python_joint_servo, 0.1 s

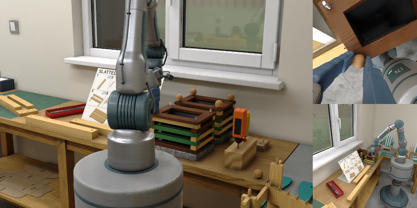R joints -3 13 125 0 42 -113, 441 23 185, 0 0 -100, -90 -44 0, 29. Torso joints 133. Base. Camera -1107 -351 647, 94 22 -27, 23 -97 0
arm.servo_j([-0.059, 0.227, 2.179, -0.005, 0.736, -1.968])
arm.gripper.move(0.029)
torso.move(0.133)
base.move(0.000, 0.000, 0.000)

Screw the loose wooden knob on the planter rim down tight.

arm.servo_j([-0.078, 0.229, 2.175, -0.003, 0.741, -1.420])
arm.gripper.move(0.019)
